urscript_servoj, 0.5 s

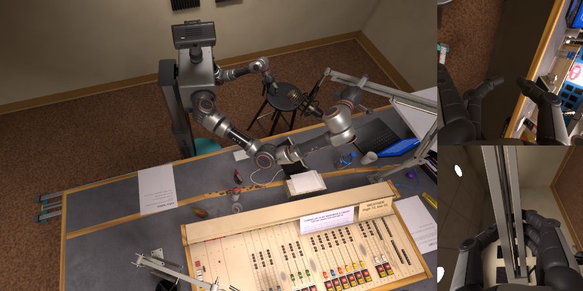R joints 74 43 -20 71 -78 62 -34, 710 -318 1597, 68 73 0, 0 0 -100, 18, tips 0 -20 144, 23 17 147, 0 16 146, -23 16 146. L joints 13 7 -16 118 39 -86 152, 577 105 1029, 40 -62 -67, 36 -57 74, 21, tips 0 20 145, 23 -103 129, 0 -18 146, -23 -103 129. Torso joints 864. Base. Camera 91 -884 2248, 4 44 -90, 100 -8 0
servoj([1.2972, 0.7438, -0.3440, 1.2327, -1.3667, 1.0782, -0.5909]) # right
rq_move(218) # right
set_thumb([0.000, -0.020, 0.144]) # right
set_index([0.023, 0.017, 0.147]) # right
set_middle([0.000, 0.016, 0.146]) # right
set_ring([-0.023, 0.016, 0.146]) # right
servoj([0.2307, 0.1307, -0.2730, 2.0564, 0.6769, -1.5068, 2.6597]) # left
rq_move(213) # left
set_thumb([0.000, 0.020, 0.145]) # left
set_index([0.023, -0.103, 0.129]) # left
set_middle([0.000, -0.018, 0.146]) # left
set_ring([-0.023, -0.103, 0.129]) # left
set_torso([0.864])
set_base([0.000, 0.000, 0.0000])

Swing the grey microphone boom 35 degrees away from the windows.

servoj([1.2907, 0.7559, -0.3373, 1.2418, -1.3595, 1.0832, -0.5894]) # right
rq_move(170) # right
set_thumb([0.000, -0.034, 0.145]) # right
set_index([0.023, 0.032, 0.147]) # right
set_middle([0.000, 0.031, 0.146]) # right
set_ring([-0.023, 0.030, 0.147]) # right
rq_move(212) # left
set_index([0.023, -0.102, 0.130]) # left
set_middle([0.000, -0.019, 0.146]) # left
set_ring([-0.023, -0.102, 0.129]) # left
set_base([0.000, 0.000, 0.0002])
